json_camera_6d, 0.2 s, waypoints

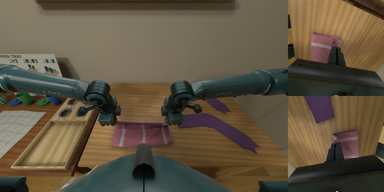R 116 119 470, -1 62 78, 6 78 -62, 4. L -143 119 463, -1 62 79, -5 -79 62, 3. Base. Head 0 43. Camera 596, 0 -73 -68
{"right": {"position": [0.116, 0.119, 0.470], "rotation": [0.998, -0.040, 0.048, 0.061, 0.782, -0.621], "gripper": 0.004}, "left": {"position": [-0.143, 0.119, 0.463], "rotation": [-0.999, 0.033, -0.038, -0.050, -0.786, 0.616], "gripper": 0.003}, "base": [0.000, 0.000, 0.000], "head": [-0.001, 0.751]}

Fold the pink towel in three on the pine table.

{"right": {"position": [0.117, 0.124, 0.467], "rotation": [0.998, -0.040, 0.047, 0.061, 0.785, -0.617], "gripper": 0.003}, "left": {"position": [-0.142, 0.125, 0.461], "rotation": [-0.999, 0.033, -0.038, -0.050, -0.789, 0.612], "gripper": 0.005}, "base": [0.000, 0.000, 0.000], "head": [-0.001, 0.750]}
